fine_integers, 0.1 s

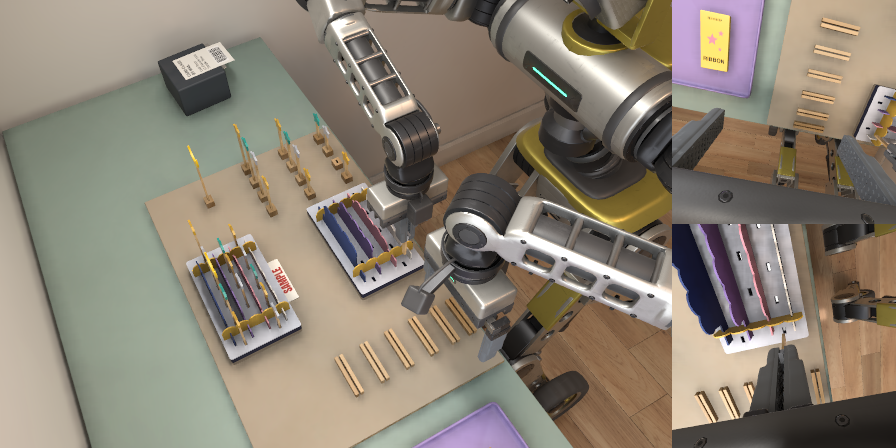R 353 6 119, 0 0 -100, -100 1 0, 3. L 404 207 221, 0 0 -100, -2 -100 0, 110. Base. Camera 684 481 920, -24 -55 -80, -88 47 -6
35321,620,11950,22138,-22285,-21,306,40408,20731,22081,31399,-266,45,10991,0,0,0

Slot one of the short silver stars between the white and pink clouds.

35329,1033,9835,22180,-22333,-43,41,40413,20695,22098,31394,-267,46,10991,-4,1,2
